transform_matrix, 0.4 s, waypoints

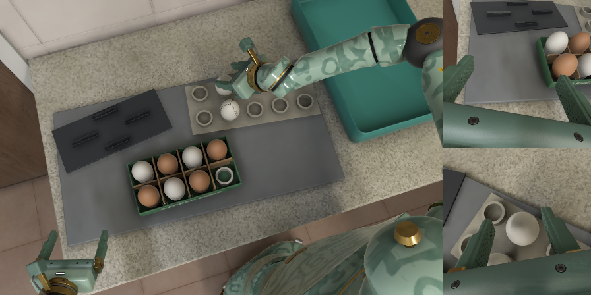R 603 -148 124, 68 21 -71, 29 -96 0, 58. L 448 364 172, 69 -48 -54, -57 -82 0, 100. Base. Camera 188 166 1044, 27 -19 -94, -58 -81 0
right matrix: 0.677 0.288 0.677 0.603 0.201 -0.958 0.207 -0.148 0.708 -0.004 -0.706 0.124; gripper: 0.058
left matrix: 0.440 -0.572 0.692 0.448 -0.305 -0.820 -0.484 0.364 0.844 0.002 -0.536 0.172; gripper: 0.100
base: 0.000 0.000 0.000

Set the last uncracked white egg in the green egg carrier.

right matrix: 0.677 0.288 0.677 0.605 0.201 -0.958 0.207 -0.146 0.708 -0.004 -0.706 0.115; gripper: 0.061
left matrix: 0.439 -0.573 0.692 0.448 -0.306 -0.820 -0.484 0.364 0.845 0.001 -0.535 0.172
